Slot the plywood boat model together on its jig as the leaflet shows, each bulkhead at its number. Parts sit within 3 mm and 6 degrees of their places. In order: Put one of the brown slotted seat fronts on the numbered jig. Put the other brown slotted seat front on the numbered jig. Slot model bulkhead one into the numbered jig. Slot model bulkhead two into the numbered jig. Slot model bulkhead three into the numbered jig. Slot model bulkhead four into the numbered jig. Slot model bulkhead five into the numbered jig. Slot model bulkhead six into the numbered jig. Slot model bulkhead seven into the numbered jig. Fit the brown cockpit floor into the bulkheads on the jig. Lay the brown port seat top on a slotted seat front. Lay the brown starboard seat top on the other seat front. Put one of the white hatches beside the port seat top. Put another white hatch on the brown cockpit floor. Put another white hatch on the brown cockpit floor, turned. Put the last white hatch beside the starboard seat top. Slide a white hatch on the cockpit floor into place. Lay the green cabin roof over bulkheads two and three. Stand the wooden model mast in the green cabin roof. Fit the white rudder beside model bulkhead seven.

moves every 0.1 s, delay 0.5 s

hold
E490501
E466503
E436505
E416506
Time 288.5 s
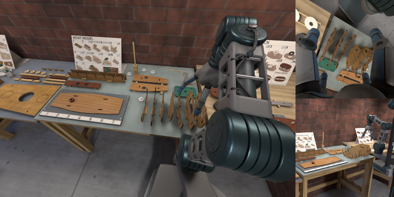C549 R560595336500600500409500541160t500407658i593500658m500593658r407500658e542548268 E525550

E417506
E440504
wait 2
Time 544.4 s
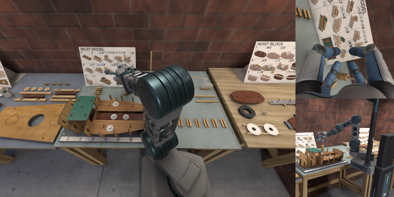C551 R464619400469544584585474546037t500472658i529500658m500528657r471500657e511546296 E500552

R524504516504503519500
R525503514503503519500
R526502513502503518500
R526501512502503518500
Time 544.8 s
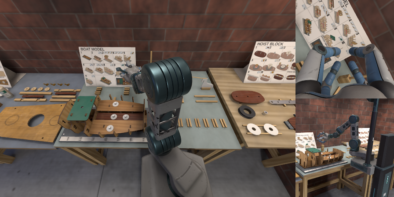C551 R474620409466530589593494537037t500472658i529500658m500528657r471500657e514547307 E500552

R527501511501502519500
R528500510500501519500
R530497508500500519500
R531495507499499519500
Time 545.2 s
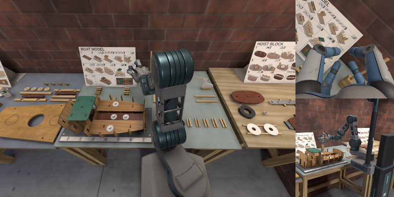C551 R484621415465517592593518532037t500472658i529500658m500528657r471500657e520550320 E500552

R532494507497498519500
R531493506496497519500
R529494505496497517500
R519495503498497511500
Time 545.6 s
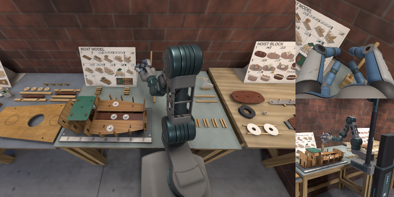C551 R496621420466507594586542528037t500472658i529500658m500528657r471500657e534553333 E500552

R507497502500498505500
hold
R499500500
hold
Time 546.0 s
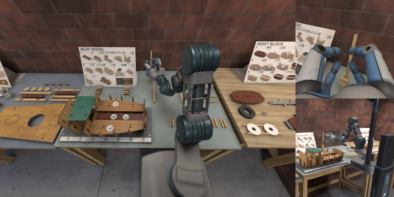C551 R509619422464502593571565527037t500472658i529500658m500528657r471500657e550556337 E500552

hold
hold
R495500513
R490500526
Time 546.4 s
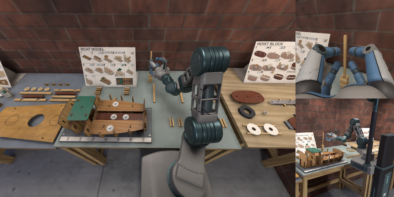C551 R513618423462500592565571527037t500472658i529500658m500528657r471500657e554557337 E500552

R487500529
R490500524
R495499515
R497500507
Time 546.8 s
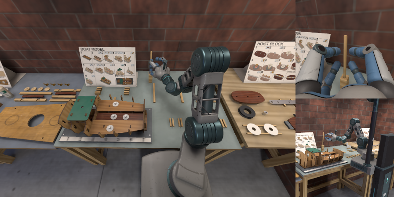C551 R513618423462500592565571527037t500472658i529500658m500528657r471500657e553558338 E500552

R498501502
hold
R501500500
hold
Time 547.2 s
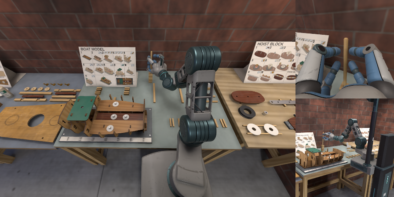C551 R508617434461499592565571528037t500472658i529500658m500528657r471500657e548560342 E500552

hold
Rt500505500i495500500m500495500r505500500
hold
Rt500505500i494500500m500495500r505500500
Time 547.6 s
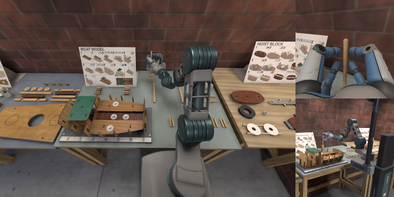C551 R508618435462500592565571527037t500472658i529500658m500528657r471500657e547560343 E500552

Rt500505500i494500500m500495500r505500500
Rt500505500i494500500m500495500r505500500
Rt500505500i494500500m500495500r505500500
Rt500501500i497500500m500495500r505500500
Rt500502499i497500499m500498499r502500499
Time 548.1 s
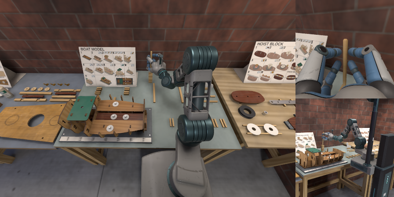C551 R508618435462500592565571527028t500477658i524500658m500524657r475500657e547560342 E500552

Rt500505497i493500496m500494497r506500497
Rt500508496i488500494m500490495r510500495
Rt500509496i486500493m500488494r512500494
Ri487500494
hold
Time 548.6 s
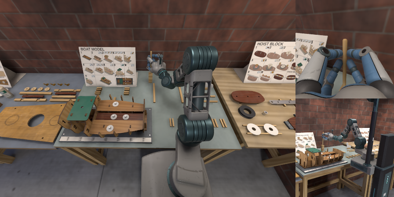C551 R508618435462500592565571527020t500481658i520500658m500519658r480500658e547560342 E500552

hold
R500484500t500507497
R500468500
R499460499
R500461500
R501461501
R498462498499500500500
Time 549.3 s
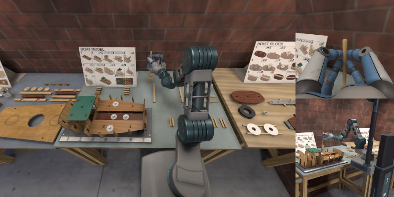C551 R508616435462500592565571527017t500482657i518500657m500518657r481500657e547558340 E500552

R484472490498496498500
R469484483498493495500
R460492477497491494500
R456494473497489494500
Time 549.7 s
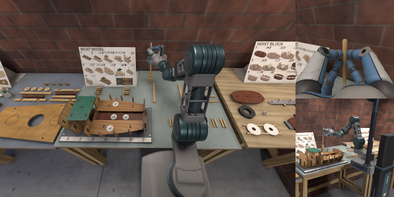C551 R508599436461500592565571527017t500482657i518500657m500518657r481500657e544550327 E500552

R455495471497488494500
R456494471498489495500
R456493470498489496500
R457493469498488496500
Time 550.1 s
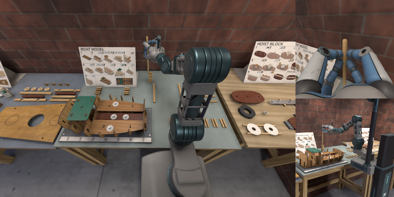C551 R497591429454505589567568531017t500482657i518500657m500518657r481500657e539547315 E500552

R459493468498488496500
R459492467499488497500
R459491466500489498500
R460490465500489499500
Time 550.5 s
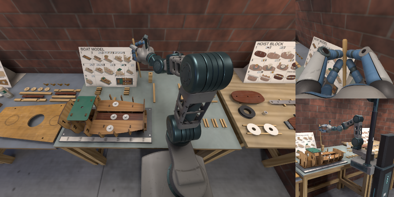C551 R478589417441512580566564539017t500482657i518500657m500518657r481500657e536546307 E500552

R462490464500489499500
R463489463500489499500e502501490
R464488463500488500500e502501491
R465488462500488501500e500501492
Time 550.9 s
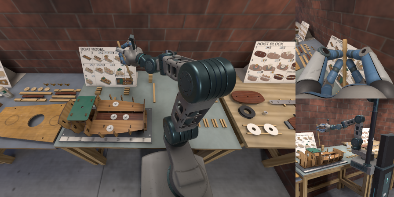C551 R460586402429516569561562549017t500482657i518500657m500518657r481500657e534546300 E500552

R466488461500488501500
R467487460500488502500
R469486460500488503500
R470485459500488503500
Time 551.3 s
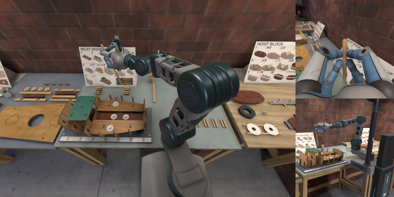C551 R444581387419516557553561558017t500482657i518500657m500518657r481500657e534546295 E500552

R472484457500487504500
R474484457500487505500
R477486459498486507500
R478490460497485508500
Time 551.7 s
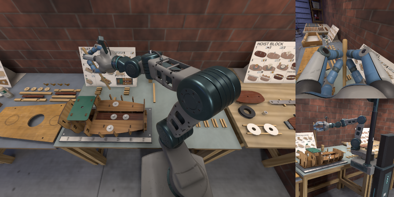C551 R430576369410514542541562566017t500482657i518500657m500518657r481500657e533547292 E500552

R483499468496485508500
R488506476496488506500
R494508488497493504500
R498505496499497502500
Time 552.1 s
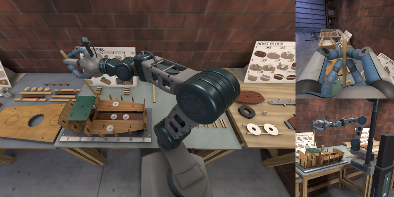C551 R419569351403508525524565572017t500482657i518500657m500518657r481500657e533547291 E500552

hold
hold
hold
R501505500
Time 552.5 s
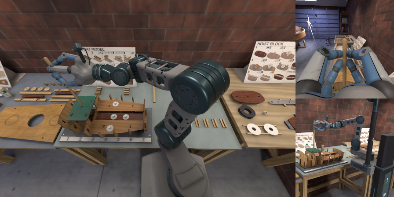C551 R413570340400500509506570571017t500482657i518500657m500518657r481500657e530546297 E500552

R501510500i488499494m501489495r510499496
R501510500
R500507500i488499494m501489495r510499496
R500506500i488499494m501489495r510499495
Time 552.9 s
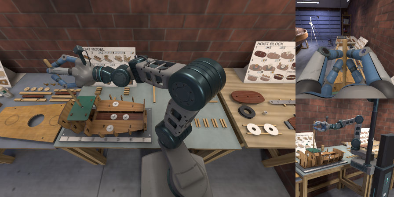C551 R413571340400500508505570571017t500482657i518500657m500518657r481500657e529546298 E500552

R500506500
R500505500
R500504501
Ri488499494m501489494r510499495
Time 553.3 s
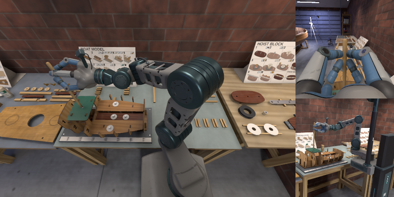C551 R414574340400499508505570571017t500482657i518500657m500518657r481500657e528546300 E500552

R501501500i488499494m501489494r510499495
Ri488499494m501489495r510499495
Ri488499494m501489495r510499495
Ri488499494m501489495r510499495
